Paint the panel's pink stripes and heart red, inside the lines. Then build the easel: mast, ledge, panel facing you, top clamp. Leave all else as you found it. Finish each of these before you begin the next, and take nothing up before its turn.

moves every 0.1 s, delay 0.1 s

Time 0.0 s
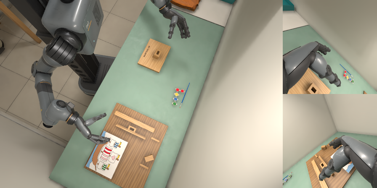C575 R462682259586549515517500401096t517487622i529606624m506607625r482607621e366698338 L554670375512548413413462467096t517513622i529394624m506393625r482393621e499675485

hold
B500500497
B500500488
B500500475
R499500499 L500500499 B500500462
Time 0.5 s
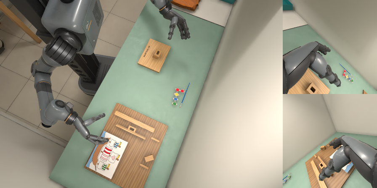C575 R460682258586549513515500401096t517487622i529606624m506607625r482607621e366698339 L554670372510548413413462469096t517513622i529394623m506393625r482393621e500675484

L499500498 B500500451
B500500442
R499500500 B500500435
B500500430
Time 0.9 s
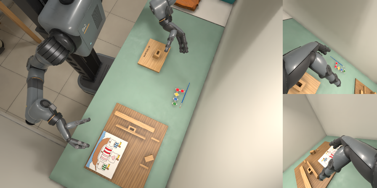C575 R438682252587549500500500400096t517487622i529606624m506607625r482607621e358698346 L549670350497548412409462483096t517513622i529394623m506393625r482393621e512675471

R499500500 L500500499 B500500425
B500500423
B500500422
B500500424
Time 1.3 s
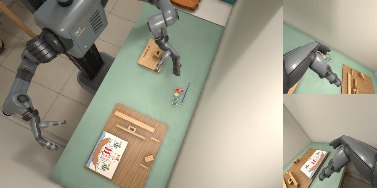C575 R405682251585549480478500403096t517487622i529606624m506607625r482607621e349698359 L535670321477548415407462504096t517513622i529394623m506393625r482393621e526675447

B500500428
B500500433
B500500442
B500500451
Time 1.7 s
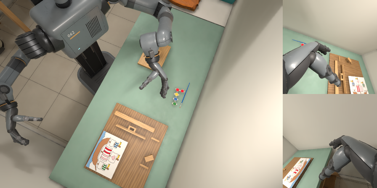C575 R374682256579549463457500410096t517487622i529606624m506607625r482607621e343698375 L517670297460548422410462523096t517513622i529394623m506393625r482393621e535675421

L501499501 B500500461
R501500500 B500500472
R502500500 L501500501 B500500484
L501500501
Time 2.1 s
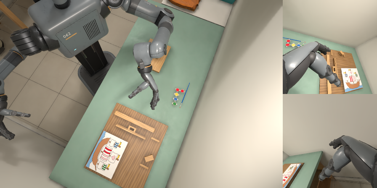C575 R360682261574549455448500415096t517487622i529606624m506607625r482607621e341698384 L506670287451548427413462533096t517513622i529394623m506393625r482393621e537675406

L501500501
L501500501
hold
hold
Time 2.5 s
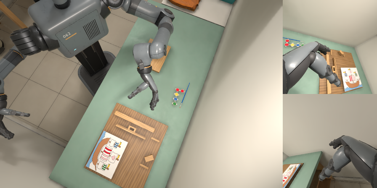C575 R360682261574549454447500415096t517487622i529606624m506607625r482607621e341698384 L506670287451548427414462533096t517513622i529394623m506393625r482393621e538675405

hold
Lm500504500
Lm500524498r501516502
Lm500550481r504543493
Li500501500m500556457r505562466
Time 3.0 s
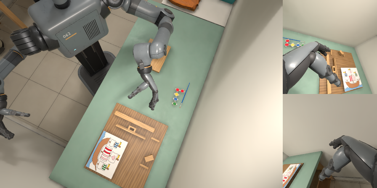C575 R360682261574549454448500415096t517487622i529606624m506607625r482607621e341698384 L506670287451548427413462533095t517513622i529394623m506408624r483402622e538675406

Lm500536457r503549449
Lm500514472
Lr500505479
Lm500501495r500501493
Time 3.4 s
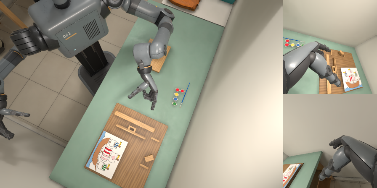C575 R360682261574549454448500415096t517487622i529606624m506607625r482607621e341698384 L506670287451548427414462533071t517513622i529395624m506455579r487460574e538675406

L501500500t500498501i500502501r500500495
L508503503502501498500
L518506506506502495500t500499500i499504501
L525509508508503493500t500497501r500500499
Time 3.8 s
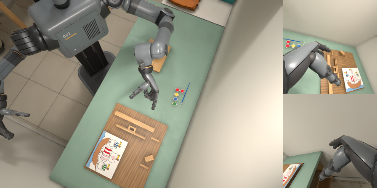C575 R360682261574549454448500415096t517487622i529606624m506607625r482607621e341698384 L508671288451551429413463533068t517511622i529397624m506456576r487460568e538674406

L527510509508503492500t500495501i500503500
L526510509508503492500t500493502i500503501m500501499
L523509508508503493500t500497500i500502500
L523509508508502494500t500496501i500504501
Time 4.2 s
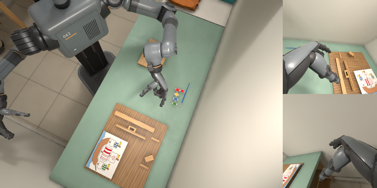C575 R360682261574549454448500415096t517487622i529606623m506607625r482607621e341698384 L519676292455564438411469533061t517506624i528401625m506456575r487460567e540670411

L525510509508502493500t500487502i499514502m500500498r500500498
L526510510508503492500t500497500i500502500m500499500r500499500
L527511511508503492500t500499499i500501499m500500501r500499500
L528511511508502492500t500503498r500500501e501495506
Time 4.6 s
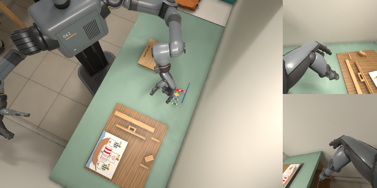C575 R360682261574549454448500415096t517487622i529606623m506607625r482607621e341698384 L531681296460576448409475533050t517498625i528409626m506456574r487460566e541666414

L527511511508502492500t500499499i500501499
L525510510508502492500t500496498i500504499
L522509509507502493500t500494496i500505497
L523510509507502493500t500494493i500506494
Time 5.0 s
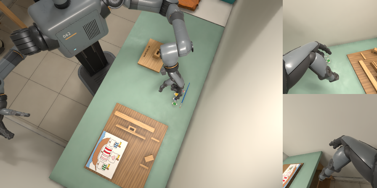C575 R360682261574549454448500415096t517487622i529606624m506607625r482607621e341697384 L542686302468585459408481534048t517497623i528410625m506457575r487460567e541663416

L526511511508502492500t500493499i500505500m500500499r500500499
L527511511509503492500t500501500i500500499m500499500r500500499
L527512511509503492500t500497494i500504493r500501500
L526512511509502492500t500499493i500503493r500500501
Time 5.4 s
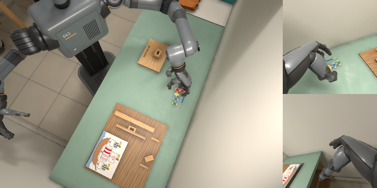C575 R360682261574549454448500415096t517487622i529606624m506607625r482607621e341697384 L554691307476593472407487536040t517492620i527415622m506456575r487460566e542660418

L524511510508502492500t500497493i500503493
L522510509507502492500t500496493i500504493
L521510509507502493500t500495495m500501500
L523511509508502493500t500495496i500504496
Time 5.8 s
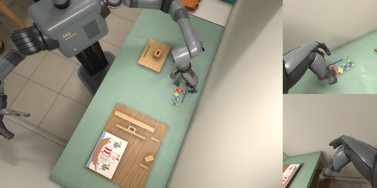C575 R360682261574549454448500415096t517487622i529606624m506607625r482607621e341697384 L564696312487598484408494538033t518487610i527421611m506456575r487460567e542658418

L525512510509503492500t500495498i500504499
L523514509509503492500i500504500
L519516507507502493500t500495500i500505500
L512519504504501496500i500505500
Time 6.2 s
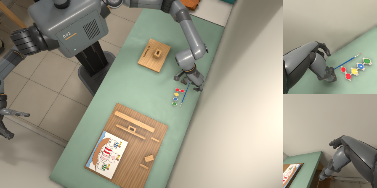C575 R360682261574549454448500415096t517487622i529606624m506607625r482607621e341697384 L575702316497600497409498541024t518482607i526426609m506457575r487460567e543657418

L506521503502500498500t500497500i500505500e498511500
L502521501t500498500i500505500e498511500
L500519500t500498500i500504500
L499512500t500498500
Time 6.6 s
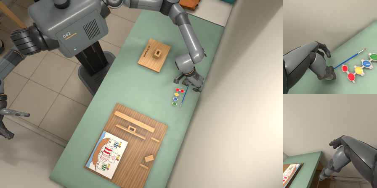C575 R360682261574549454448500415096t517487622i529606623m506607625r482607621e341697384 L577711317500600500409500541018t518478608i526432609m506457575r487460567e542661417

L500504500t500497500
L500500500t500496500i500501500
Lt500497499i500505498m500500498r500500498
Lt499500500i500502500m500499500r500500499
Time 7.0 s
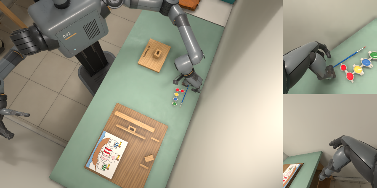C575 R360682261574549454448500415096t517487622i529606624m506607625r482607621e341697384 L577713317500600500409500541013t518474608i526434609m506457575r487460567e542662417

L500503501500497500500t500500499i500501500
L499507502500493500500t500497499i500503499m500500499r500500499
L498510502500490500500t500497500i500501500m500501500r500500501
L499512503500489500500t500497500i500503499m500500499r500500501
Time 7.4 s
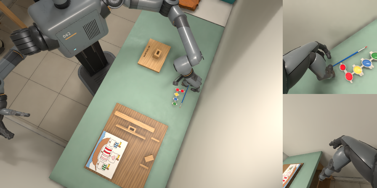C575 R360682261574549454448500415096t517487622i529606624m506607625r482607621e341697384 L577715318500600500406500535010t518473607i525437608m506456574r487460566e542662417

L499513502500492500500t500500501i500499501m500500501
L499513501501496500500t500499500i500501500
L500512501i500499501
L500510500
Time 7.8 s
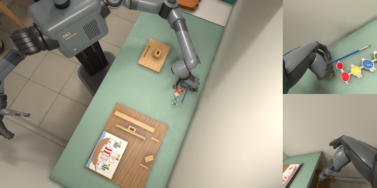C575 R360682261574549454448500415096t517487622i529606624m506607625r482607621e341697384 L577720319500600500403500525007t518471607i525438608m506456575r487460567e541664415

L500507500
Li500499500
hold
L500501500500499500500
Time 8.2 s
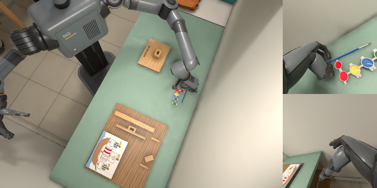C575 R360682261574549454448500415096t517487622i529606624m506607625r482607621e341697384 L577722319500600500403500525007t518470607i525438608m506456575r487460567e541665414

Lt499500501i500499501
L500501500500500500500
Lt500499501i500500501
Lt500496500i500505500
hold
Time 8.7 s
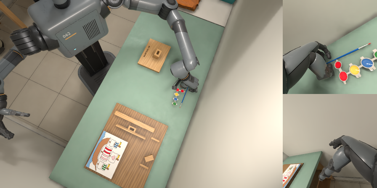C575 R360682261574549454448500415096t517487622i529606623m506607625r482607621e341697384 L576722319500600500403500525006t517470607i525437609m506456575r487460567e541665414

Li500505500
Lt500498500i500505500
Li500505500
Lt500498500i500505500
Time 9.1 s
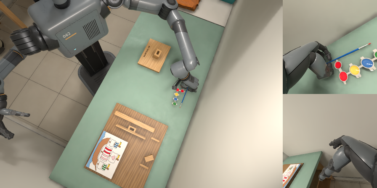C575 R360682261574549454448500415096t517487622i529606623m506607625r482607621e341697384 L576722319500600500403500525000t517466607i525444609m506456575r487460567e541665414

Lt500497500i500505500
Lt500496500
hold
Lt500501500i500500501
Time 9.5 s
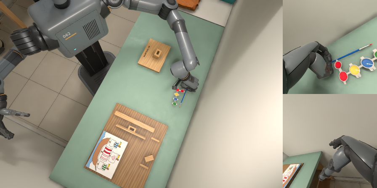C575 R360682261574549454448500415096t517487622i529606624m506607625r482607621e341697384 L576722319500600500403500525000t517463607i524449609m506456575r487460567e541665414

Lt500499500i500502499m500500499r500500499
Lt501498499i500504498m500500497r500500497
L500499501i500503498
L500495501t501497499i500504498m500500497r500500497
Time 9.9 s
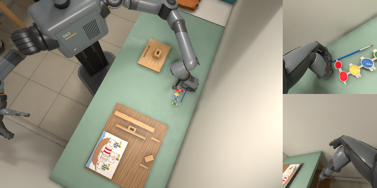C575 R360682261574549454448500415096t517487622i529606624m506607625r482607621e341697384 L576722319500600500403500525000t517463607i524449609m506456573r487460565e541665414

L500492500m500500497r500500497
L500490499m500500497r500500497
L500492500t501496499m500500497r500500497
hold
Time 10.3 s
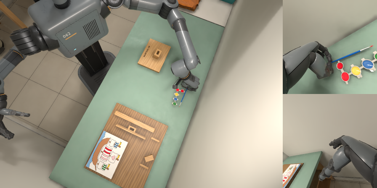C575 R360682261574549454448500415096t517487622i529606624m506607625r482607621e341698384 L577719319500600500403500525000t517463607i524450609m506456569r487460561e541664414

Lm500500497r500499498
hold
Lt501496498m500499498
L500493500t501492496i499508495r500499499
L500484500t501490495i499509493
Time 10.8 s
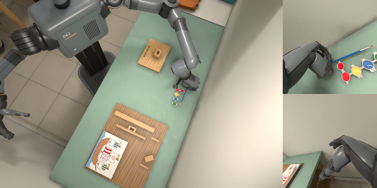C575 R360682261574549454448500415096t517487622i529606623m506607625r482607621e341697384 L577718319500600500403500525000t517463608i524449609m506456566r487459559e541664415

L500478500t501489495i499511493
L499476500t502489494i499511492
L499477500t502488494i499512492
L500480499t504489494m500500499
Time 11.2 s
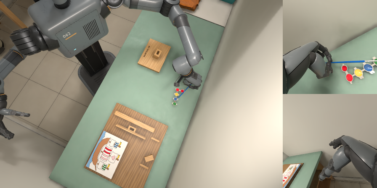C575 R360682261574549454448500415096t517487622i529606623m506607625r482607621e341697384 L576709319500600500403500525000t515461607i524450609m506455566r487458558e542660415

L500486500t504492496i499508494
L500490500t505496498i500505496m500501501
L500495500t505498499i500503497m500501503r500501502
hold
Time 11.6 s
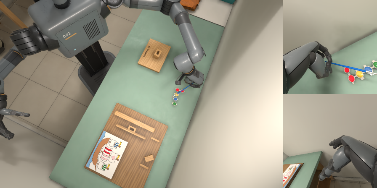C575 R360682261574549454448500415096t517487622i529606623m506607625r482607621e341697384 L576703319500600500403500525000t514461607i524451609m506456566r487458558e543658415

Lm500500503r500501503
hold
Lt501497499m500500502r500500502
L494501505498499503500e499505506
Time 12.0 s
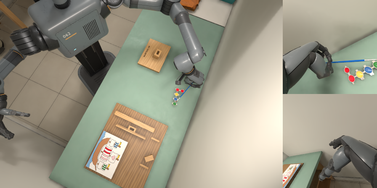C575 R360682261574549454448500415096t517487622i529606623m506607625r482607621e341697384 L576703319500600500403500525000t517462607i524450609m506456569r487459561e543658415

L486503511496497506500
L478504517495494510500
L473504521493492513500
L471503522493491514500
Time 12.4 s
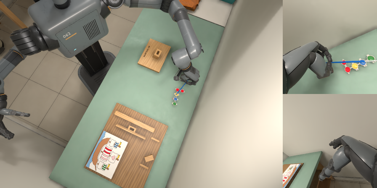C575 R360682261574549454448500415096t517487622i529606624m506607625r482607621e341698384 L569704324489599493402491519000t517462607i524450609m506456570r487459562e542659420

L471501523494491515500
L473498522496490516500
L475497521497489516500
L477495519498489516500
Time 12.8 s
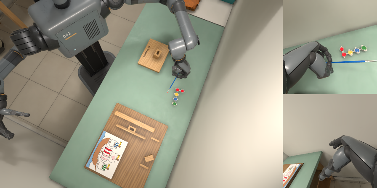C575 R360682261574549454448500415096t517487622i529606624m506607625r482607621e341698384 L556704333470594482405471506000t517462607i524450609m506456570r487459562e540658432

L479494517498489515500
L481494515499489515500
L482494514500489515500
L483493512501489515500
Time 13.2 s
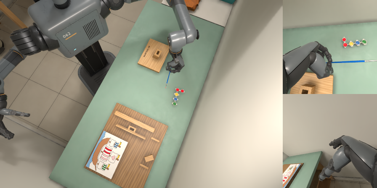C575 R360682261574549454448500415096t517487622i529606624m506607625r482607621e341698384 L546701340454584473414450491000t517462607i524450609m506456570r487459562e538655439

L483492511501488515500
L484492509501488515500e497503506
L486493508502489515500m500500499r500500499
L487493506502490515500
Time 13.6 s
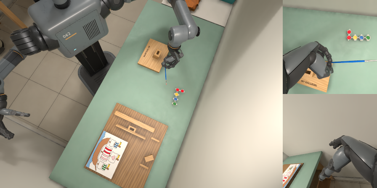C575 R360682261574549454448500415096t517487622i529606624m506607625r482607621e341698384 L538698344442573464430433476000t517462607i524450609m506456570r487459562e536654443

L487493505502489515500
L487493504503489515500
L488493502504489515500
L489493501504489515500
